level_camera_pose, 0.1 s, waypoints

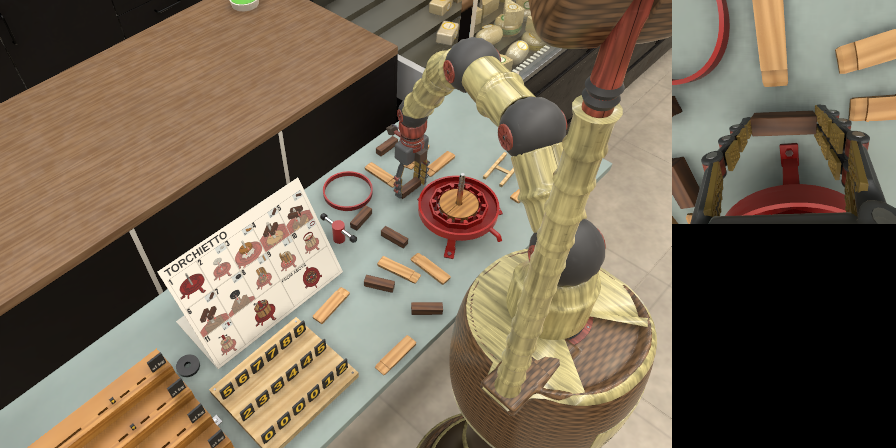R 144 1384 1317, -1 100 0, 74 1 68, 79. Base. Camera 1415, -4 76 65, 100 5 0
R536846579499600500574501568079 B500500500

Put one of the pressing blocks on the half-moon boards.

R538835581499600501562500579069
